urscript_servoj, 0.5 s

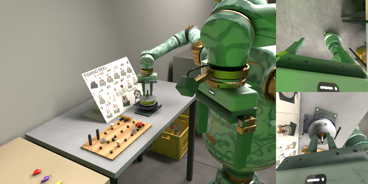R joints 77 115 -96 116 -114 78 89, 219 -561 110, 1 1 -100, -94 34 0, 30. L joints -3 132 18 105 164 -102 55, 390 372 400, 0 0 -100, 0 -100 0, 110. Torso joints 366. Base. Camera 639 707 670, -25 -89 -38, -96 29 -4
servoj([1.3470, 2.0063, -1.6748, 2.0173, -1.9969, 1.3563, 1.5468]) # right
rq_move(185) # right
servoj([-0.0568, 2.3106, 0.3185, 1.8300, 2.8563, -1.7833, 0.9616]) # left
rq_move(0) # left
set_torso([0.366])
set_base([0.000, 0.000, 0.0000])

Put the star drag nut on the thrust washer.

servoj([1.3362, 2.0278, -1.6097, 2.0380, -1.9898, 1.4160, 1.5306]) # right
rq_move(189) # right
servoj([-0.0553, 2.3098, 0.3176, 1.8302, 2.8561, -1.7840, 0.9615]) # left
set_base([0.000, 0.000, -0.0001])
